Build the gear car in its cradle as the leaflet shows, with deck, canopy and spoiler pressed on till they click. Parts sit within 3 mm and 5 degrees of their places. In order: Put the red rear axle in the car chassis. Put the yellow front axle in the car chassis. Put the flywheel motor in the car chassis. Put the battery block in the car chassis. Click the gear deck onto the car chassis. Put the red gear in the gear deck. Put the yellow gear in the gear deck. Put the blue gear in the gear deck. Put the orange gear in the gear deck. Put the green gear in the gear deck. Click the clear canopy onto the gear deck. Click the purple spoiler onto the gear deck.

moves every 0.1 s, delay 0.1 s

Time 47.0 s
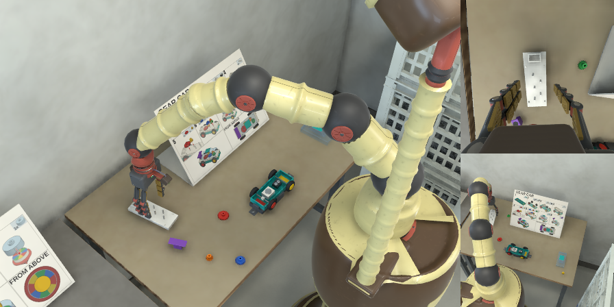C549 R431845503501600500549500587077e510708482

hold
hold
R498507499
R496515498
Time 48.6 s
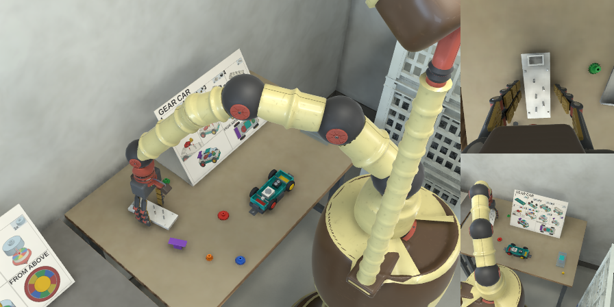C549 R430855502499600500550500587077e506715482

hold
hold
hold
hold
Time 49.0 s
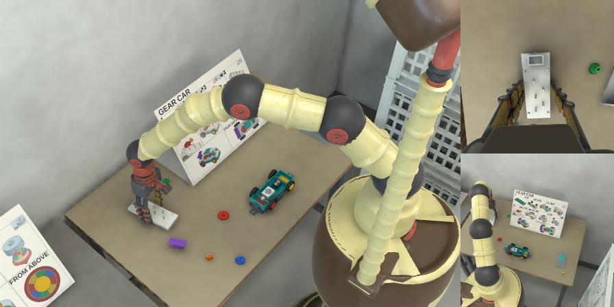C549 R430855502499600500550500587058e507715482

hold
hold
hold
R501497500
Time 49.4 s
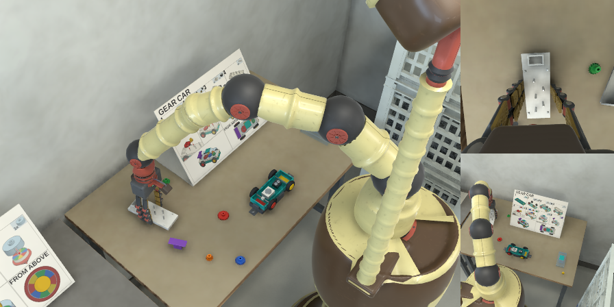C549 R430855502499600500550500587058e507715482

R501489500
R503480501
R510468502500498500500
R521464504500495500500
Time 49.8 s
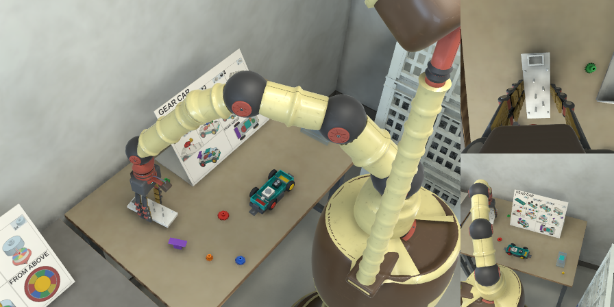C549 R430851502499600500550500587058e508712482

R533468507500489500500
R544479510500483499500
R550490511500480499500
R551495511500479499500
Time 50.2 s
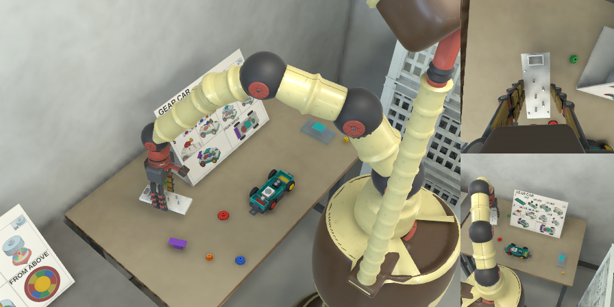C549 R444840505499600500533500594058e517699483

R551498510500479499500
R551498510500479499500
R552498511500480499500
R551497511500480499500
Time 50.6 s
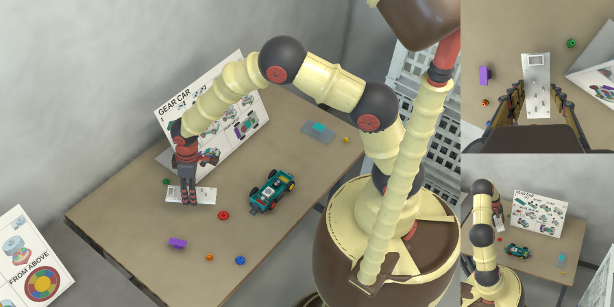C549 R465840509499600500504500600058e527690485

R551498511500480499500
R551499511500480500500
R551498511500480500500
R551498510500479499500
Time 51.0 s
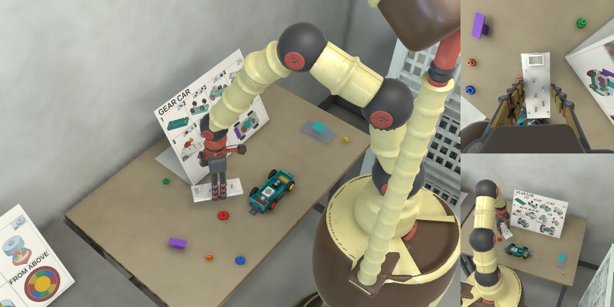C549 R485840513499600500476500597058e538684488

R551498510501479499500
R551499511501480499500
R550499511500480500500
R551499511500480500500
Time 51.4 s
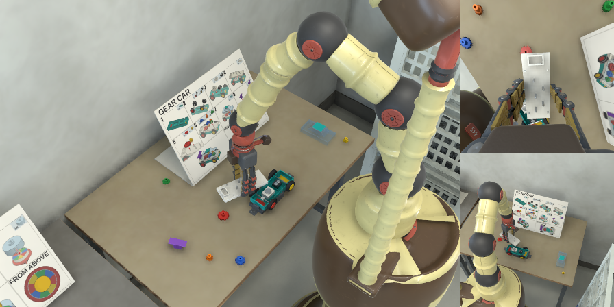C549 R506840517499600500449499586058e548679490

R550500511500480500500
R547502510501481499500
R535506507501487499500
R521507504501493499500
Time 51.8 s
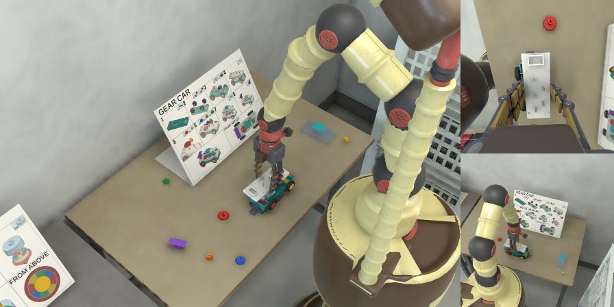C549 R523840521499600500429499570058e558676494

R509505502
R503501500500499499500
R501499500
hold
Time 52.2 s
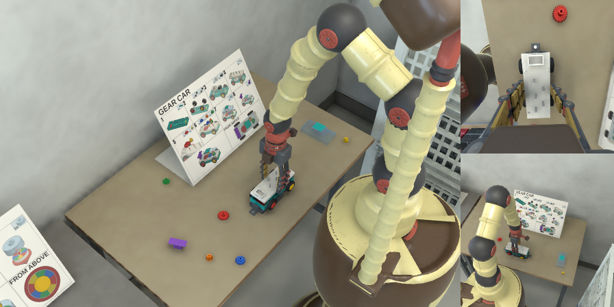C549 R529843522500600500425500566058e559677496

R502499500
R502502500
R501505501
R501507501
R500506501
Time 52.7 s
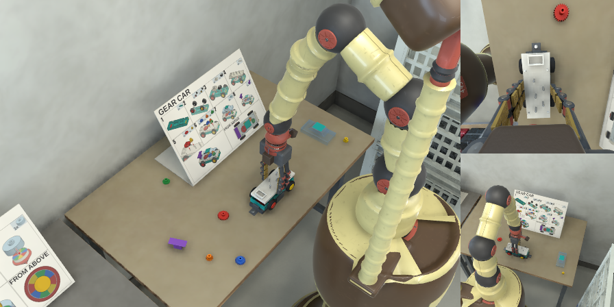C549 R529844522500600500425500566058e558678496

R501506500
R501507500
R502508500
R502508500
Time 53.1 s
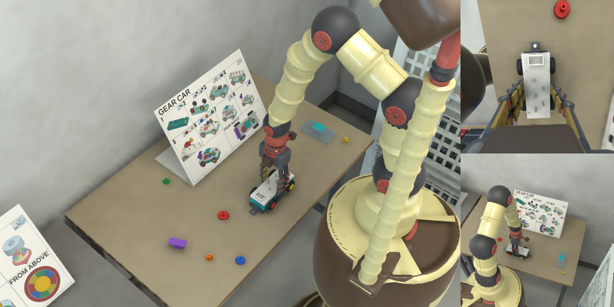C549 R529848522500600500425500566058e556680498

R502510500
R502512500
hold
hold
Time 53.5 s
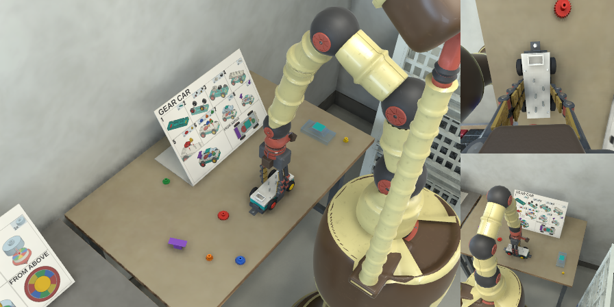C549 R529848522500600500425500566058e555681499

R502507500
R502502500
R502497500
R502493500
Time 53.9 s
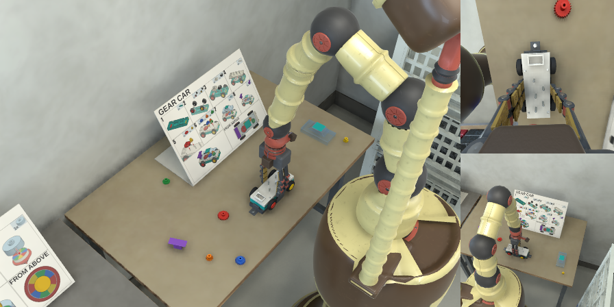C549 R529848522500600500425500566058e555681499

hold
R502494500
hold
hold
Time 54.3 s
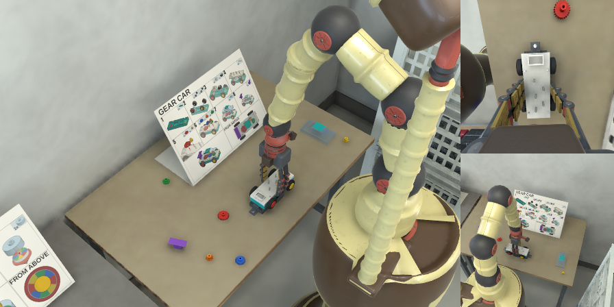C549 R529847522500600500425500566058e556680498

hold
R501502500
R501505500500500500514
R502504500
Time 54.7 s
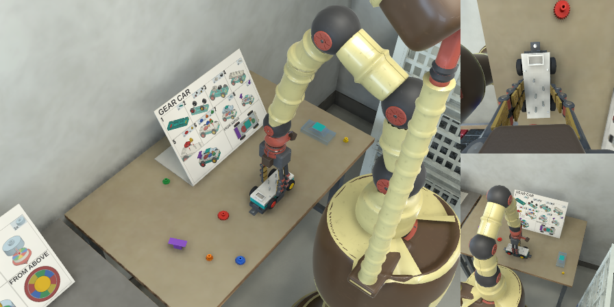C549 R529848522500600500425500566058e556680498

hold
hold
hold
hold
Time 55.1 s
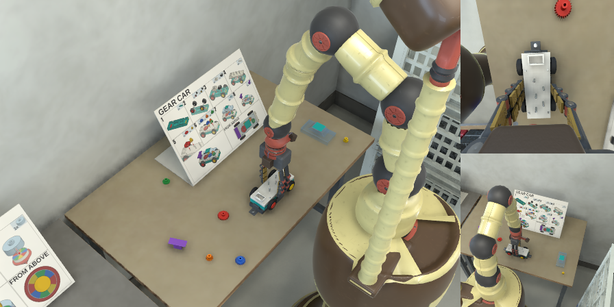C549 R529848522500600500425500566062e556681499

hold
hold
R501497500
R501491500
R501484500
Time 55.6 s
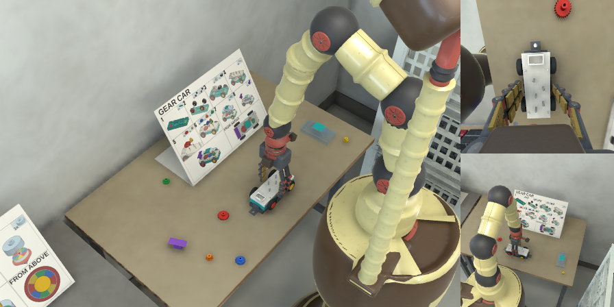C549 R529848522500600500425500566072e556681499

R501476500
R498473498500500500460
R484477491
R469486482
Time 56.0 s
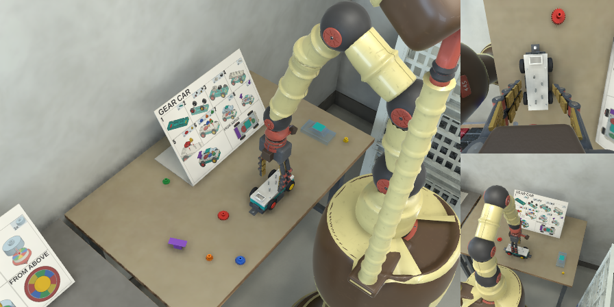C549 R528839522499600500425499566072e560675494

R456493476
R451497473
R449500472
R450502472
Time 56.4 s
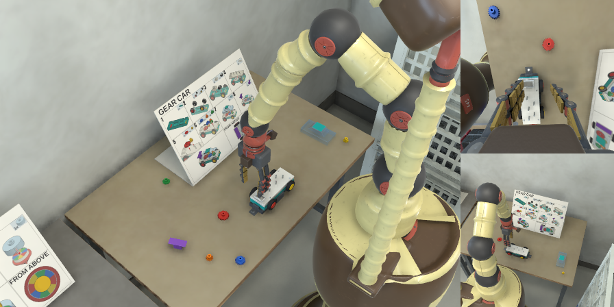C549 R512837514501600501425500566062e554675487

R454507474
R459512477499499501500
R472516484
R485515492
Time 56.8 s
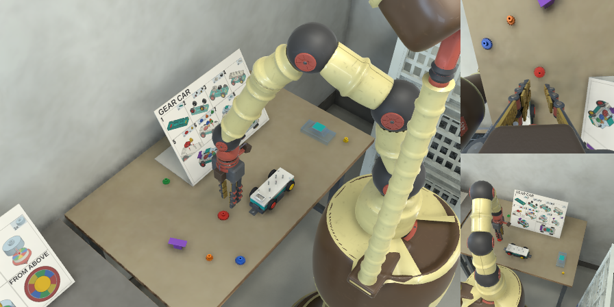C549 R493840503501600501424500566032e542680483

R496509497
hold
hold
hold
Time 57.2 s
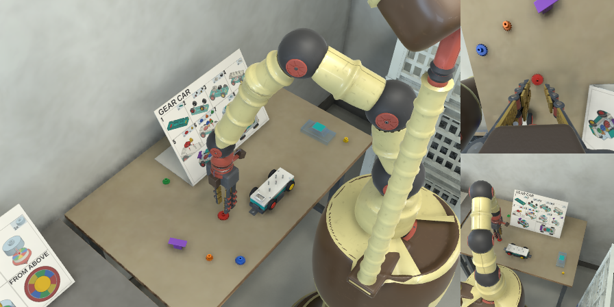C549 R488844501500600500424500565032e537684482

R498508499
R496517498
R498522498
R500519500
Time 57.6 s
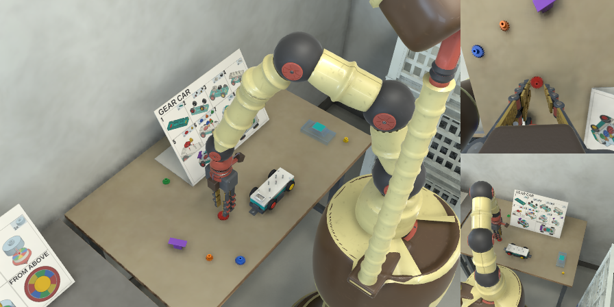C549 R487849500500600500424500565032e535687483

R501515501
R502511500
R502506500
hold
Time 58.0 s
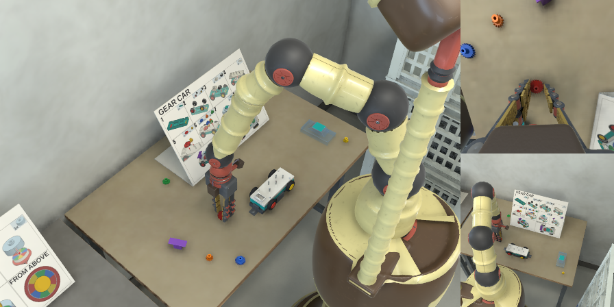C549 R487855500500600500424500565032e531692484

hold
R502499500500500500468
hold
hold
hold
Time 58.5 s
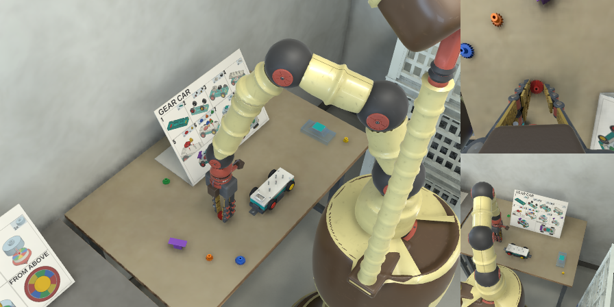C549 R487856500500600500424500565032e530692484

hold
hold
hold
hold
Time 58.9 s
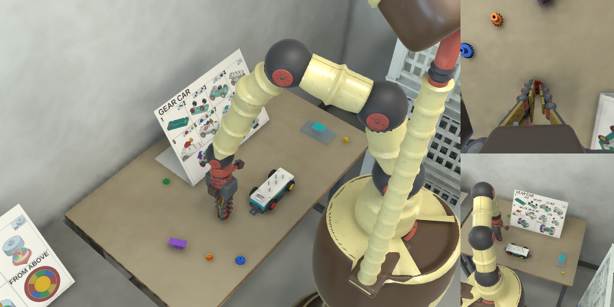C549 R487856500500600500424500565009e530692484

hold
R501498500
R501496500
R501489500
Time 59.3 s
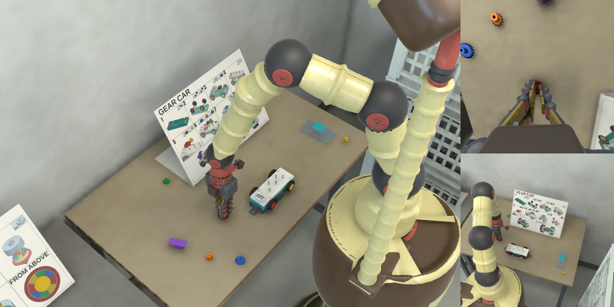C549 R487856500500600500424500565009e530692484

R502480500
R505469501500498501500
R510462504500496500500
R520462509500495500500
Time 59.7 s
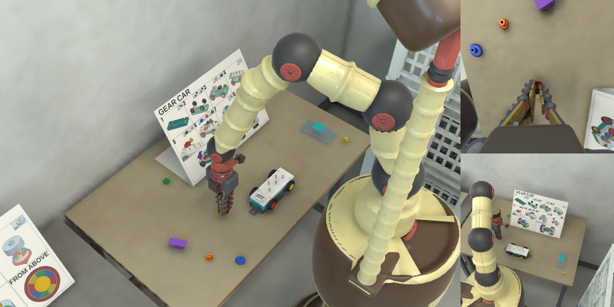C549 R488847501499600500423499564008e535687483

R531468514500494500500
R542480518499493499500
R546489520500493499500
R548497521500493499500
